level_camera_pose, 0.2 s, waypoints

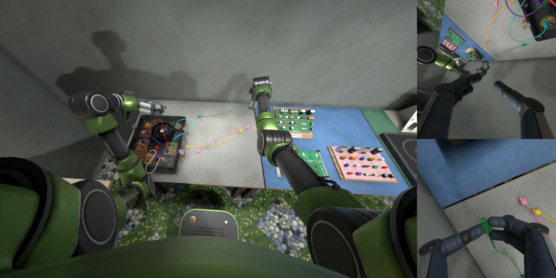R 287 705 679, 0 100 0, -35 0 -94, 6, tips 0 -12 128, 12 11 130, -12 11 130. L -205 452 432, 80 52 31, -53 35 77, 28, tips 0 21 145, 12 -17 147, -12 -31 146. Base. Camera 802, 0 85 52, 100 0 0
R572676420500600500465500406006t500500500i500500500m500500500 L449613358580552531447535577028t500500500i500500500m500500500 B500500500

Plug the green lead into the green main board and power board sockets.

R571676420500600500465500406000t500506497i500496498m500495497 Lt500501500i500501499
